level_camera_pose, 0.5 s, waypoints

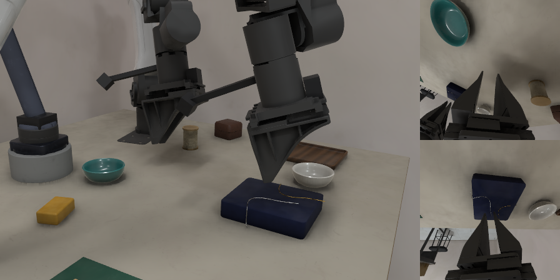R 83 201 501, 29 95 -7, 18 1 98, 15. L -89 215 693, 14 94 -30, 30 25 92, 28. Camera 267, 1 30 95, 100 -3 0
R521550375529595493518501598015 L478554423514594470530525592028

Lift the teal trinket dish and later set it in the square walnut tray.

R521550375529595493518502598015 L464553416496593465571527565028
